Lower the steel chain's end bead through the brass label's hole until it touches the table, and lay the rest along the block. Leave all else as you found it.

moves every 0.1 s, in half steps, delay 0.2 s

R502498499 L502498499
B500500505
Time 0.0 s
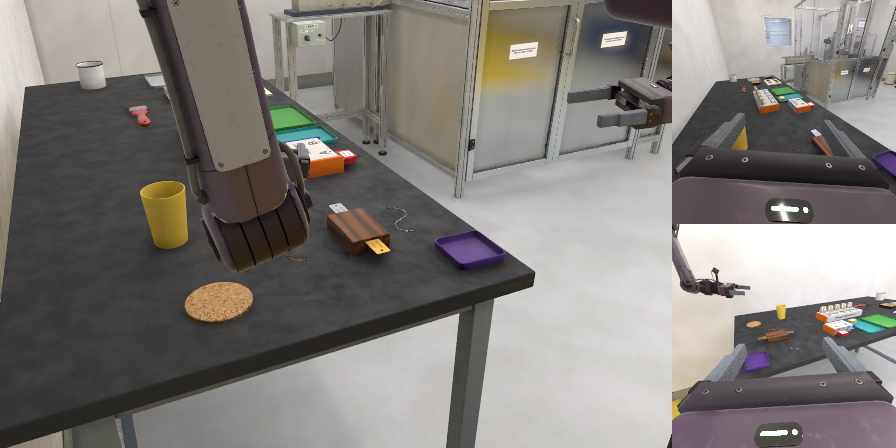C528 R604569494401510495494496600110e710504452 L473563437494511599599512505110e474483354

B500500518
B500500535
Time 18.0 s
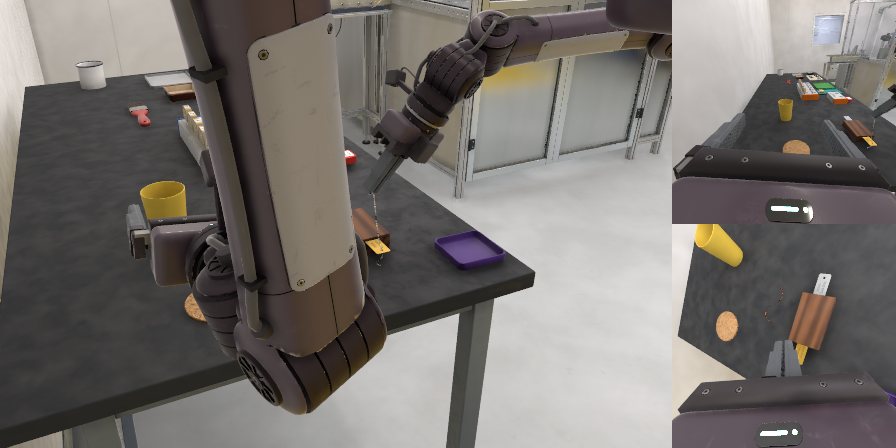C528 R512593466446584506563536569002e626532480 L462563390461511591592512538110e492483313

R485540541522500496500
R486540535522500496500
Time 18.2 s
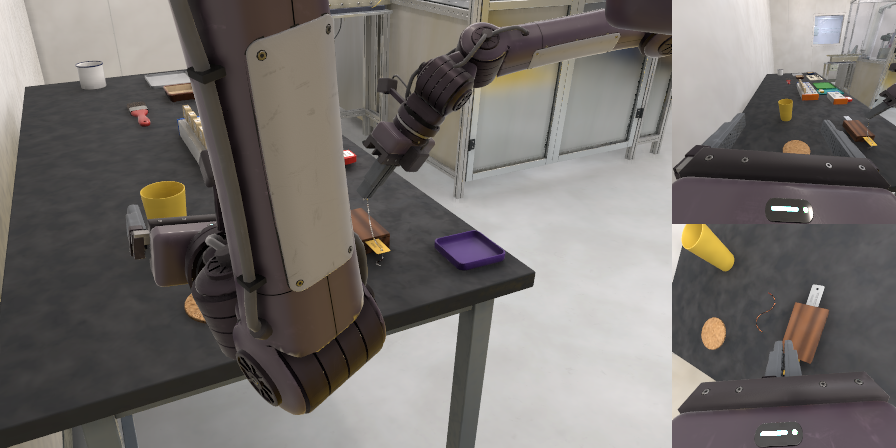C528 R510598471448584513564529571002e623531480 L462563390461511591592512538110e491483313

R488536531521500495500
R492532523522500493500
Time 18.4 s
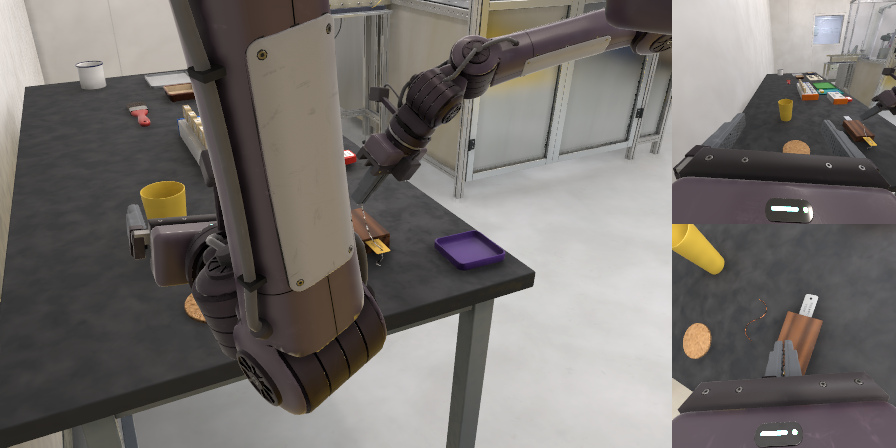C528 R508602476449584520564521574002e620530480 L462563390461511591592512538110e491483313

R494526519522500496500
R497520512519500496500
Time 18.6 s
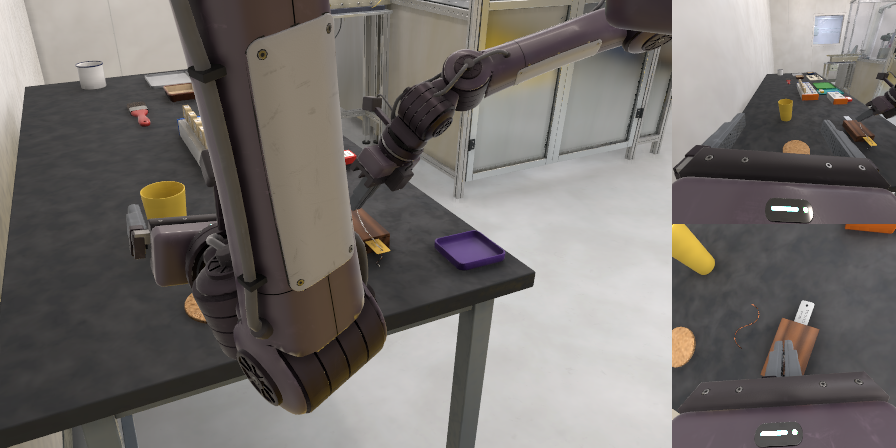C528 R506607479451583527565514575002e616529480 L462563390461511591592512538110e491483313

R500514507515500497500
R501506502
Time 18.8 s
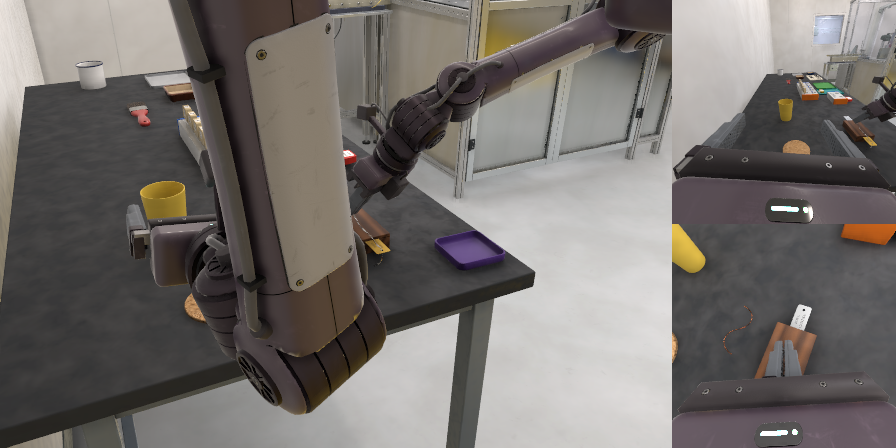C528 R505610481453581534565506576002e612528479 L462563390461511591592512538110e491483313

R504500502503500500500
hold
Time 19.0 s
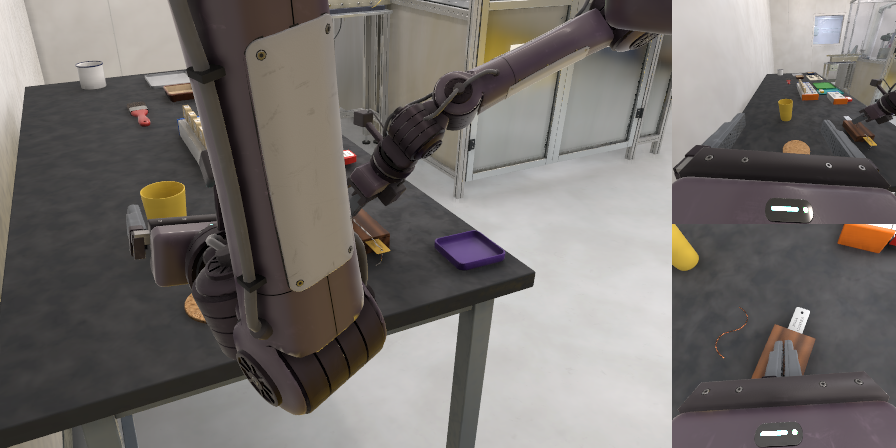C528 R504612482454580538565500576002e609528478 L462563390461511591592512538110e491483313

hold
R502498499500500500514
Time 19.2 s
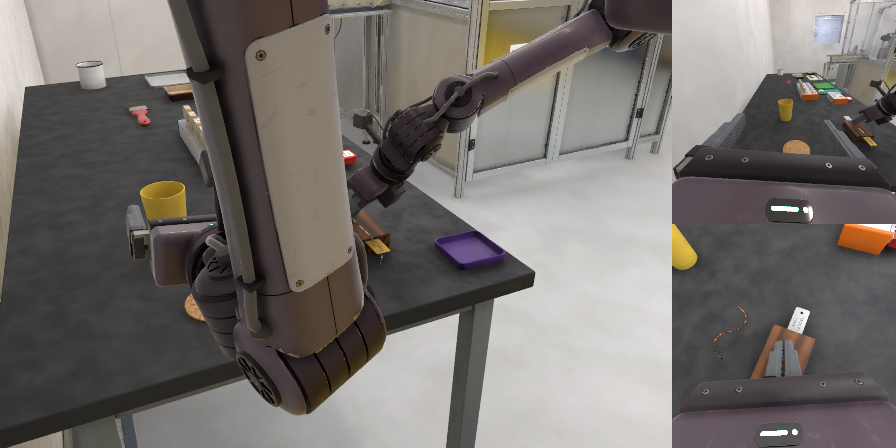C528 R504612483454580539565500576002e609528478 L462563390461511591592512538110e491483313

hold
hold
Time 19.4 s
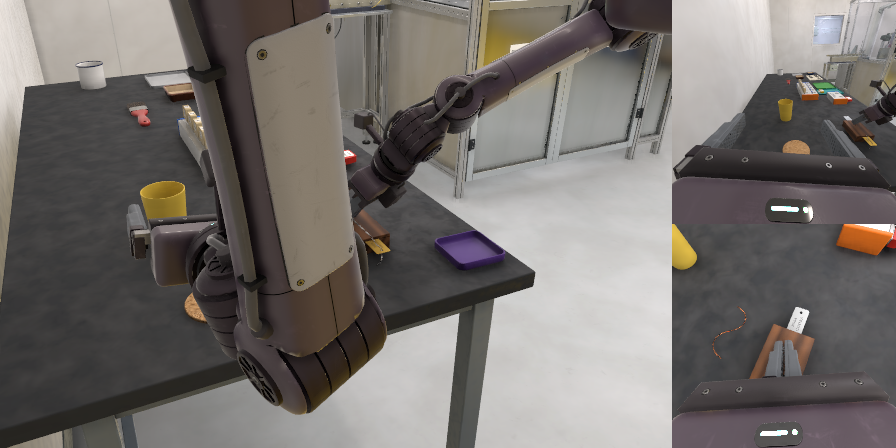C528 R505612483454580539565500576002e609528478 L462563390461511591592512538110e491483313

hold
hold
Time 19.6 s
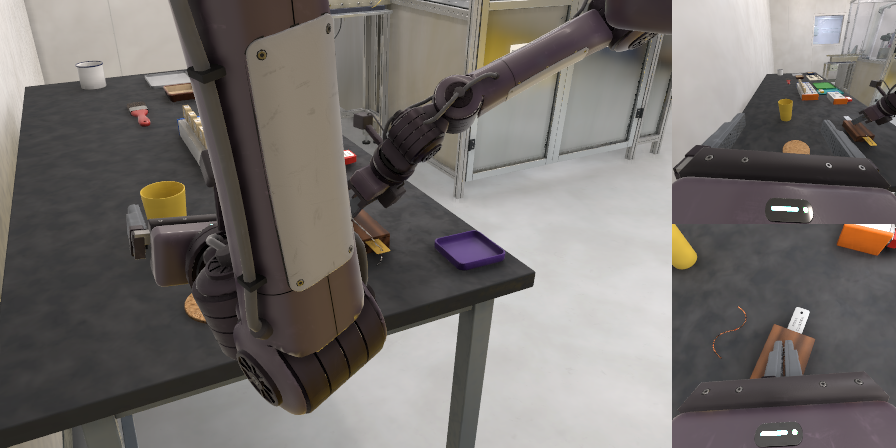C528 R504612482454580539565499576010e609528478 L462563390461511591592512538110e491483313

hold
R504496499500500500540
R504482499500500500540
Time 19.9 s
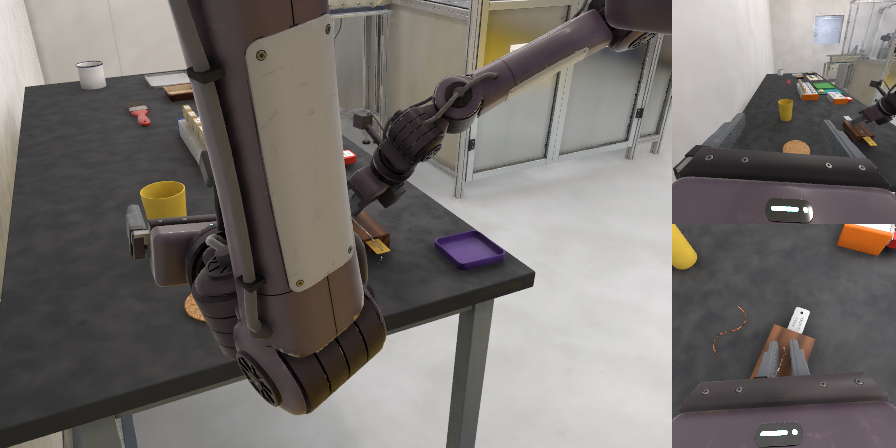C528 R504612482454580539565499576016e609528478 L462563390461511591592512538110e491483313

R506464498498500501530
R518442487
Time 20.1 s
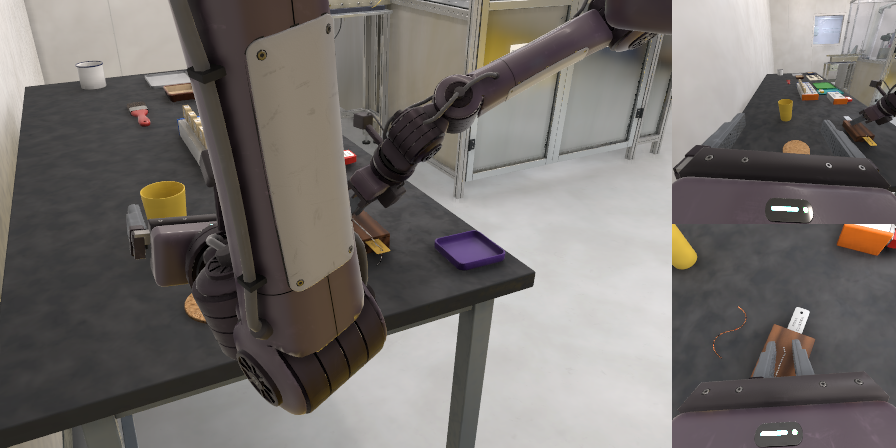C528 R504612482454580539565499576030e609528478 L462563390461511591592512538110e491483313

R531426475
R541422468
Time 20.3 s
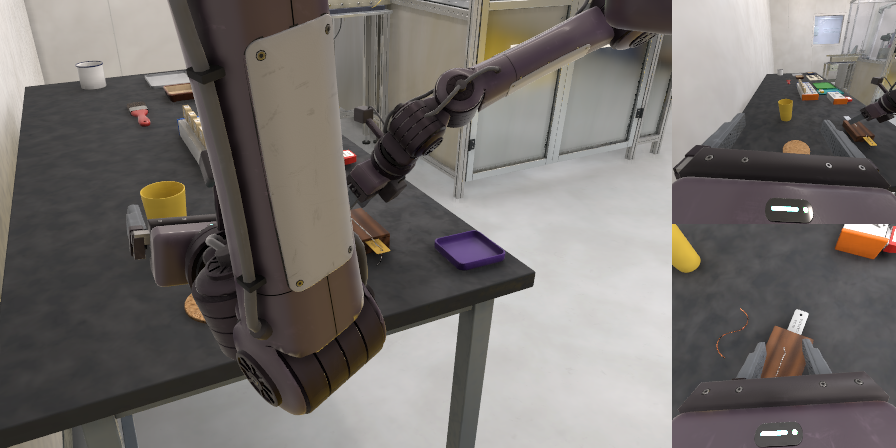C528 R505608482454580539565500576056e611527479 L462563390461511591592512538110e491483313

R542426466
R536442471
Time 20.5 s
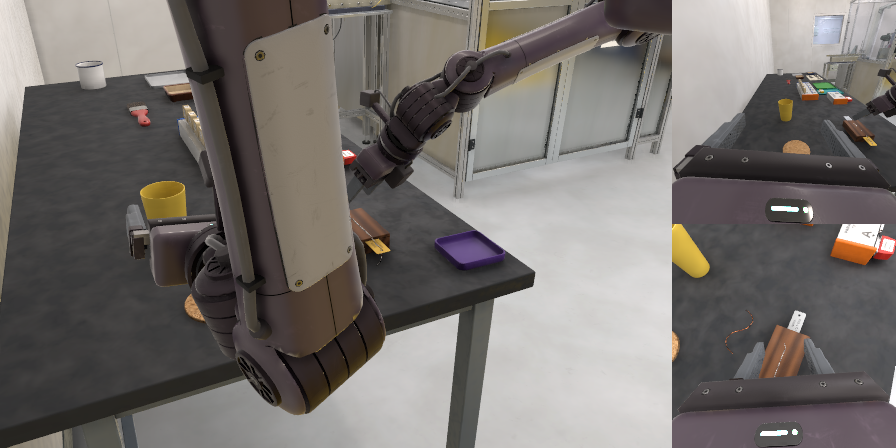C528 R508600480454580539564500576056e615527482 L462563390461511591592512538110e492483313

R525460479e521510495
R515480489e510508493
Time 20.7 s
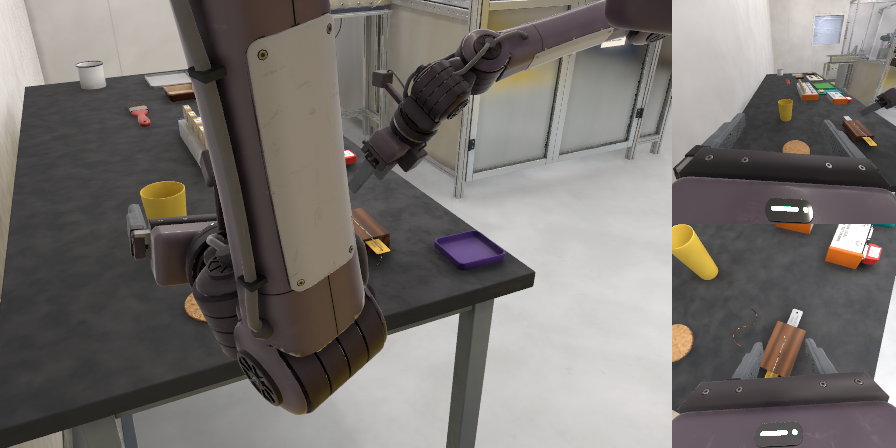C528 R512592476454580539564500576060e620527484 L462563390461511591592512538110e492483313

R508494497e501504494
Re498502497
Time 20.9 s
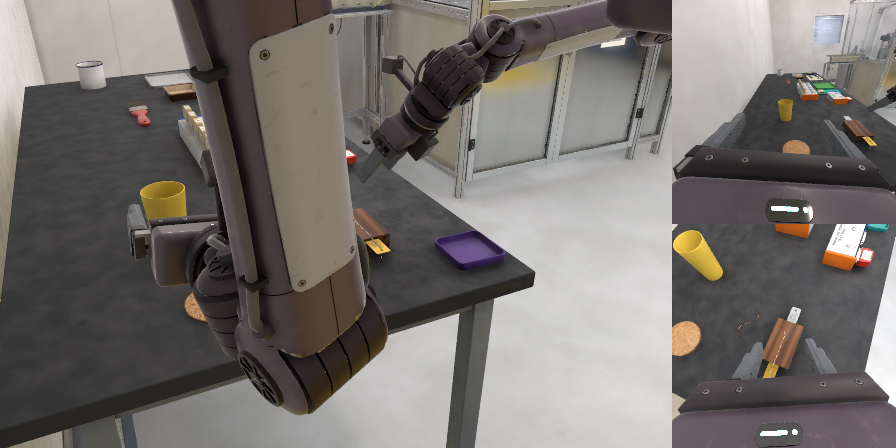C528 R515587474454580539564500576060e623528484 L462563390461511591592512538110e492483313

hold
hold
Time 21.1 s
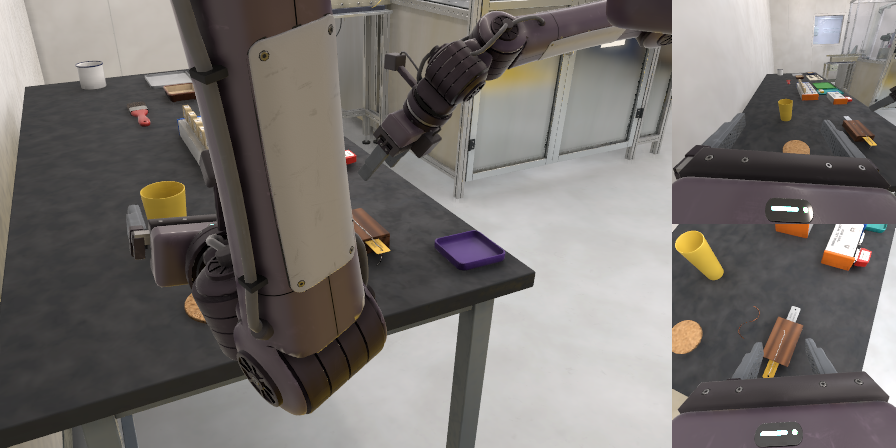C528 R516587473454580539565500576060e624528483 L462563390461511591592512538110e492483313

hold
hold
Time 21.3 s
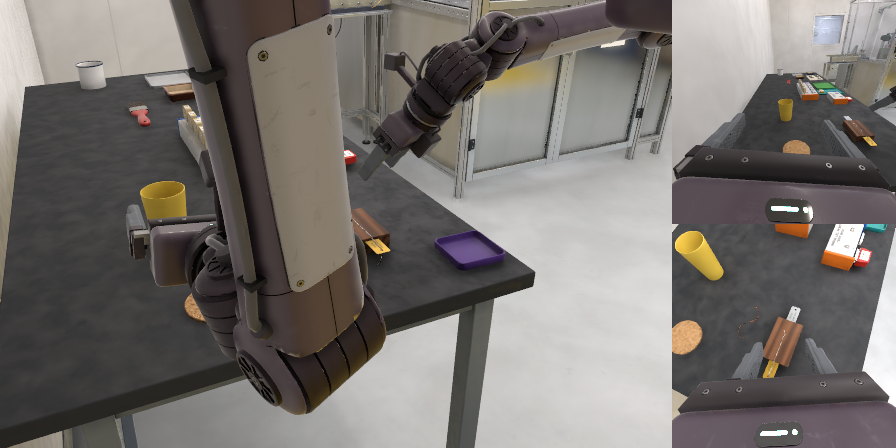C528 R515587473454580539565500576060e624528483 L462563390461511591592512538110e492483313

hold
hold
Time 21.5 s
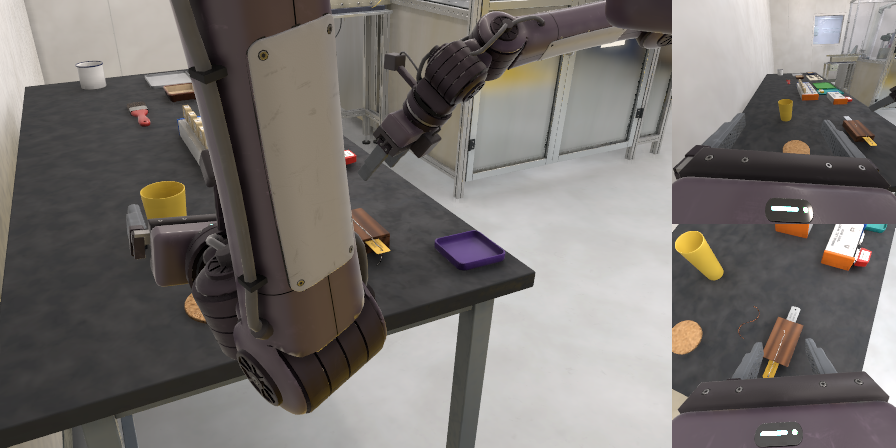C528 R515587473454580539565500576060e624528483 L462563390461511591592512538110e492483313

hold
hold
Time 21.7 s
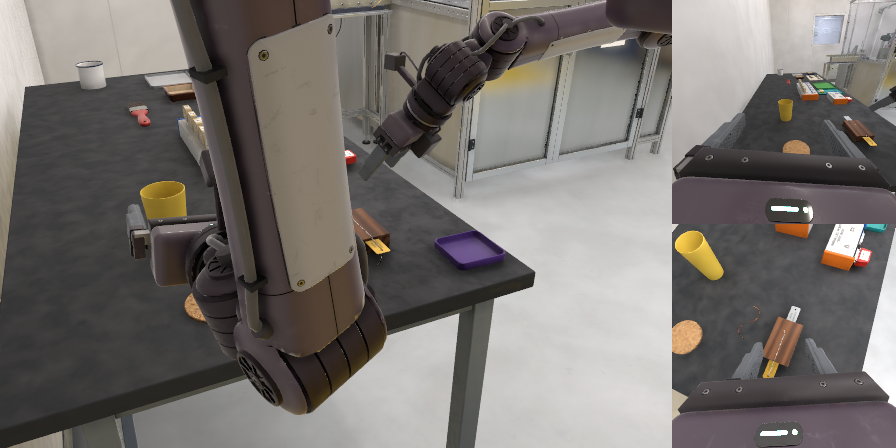C528 R516587473454580539565500576060e624528483 L462563390461511591592512538110e492483313

hold
hold
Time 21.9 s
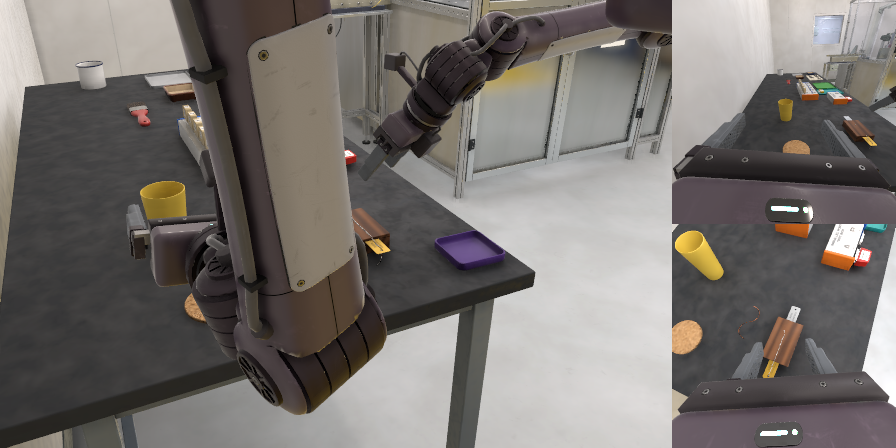C528 R515587473454580539565500576060e624528483 L462563390461511591592512538110e492483313

done
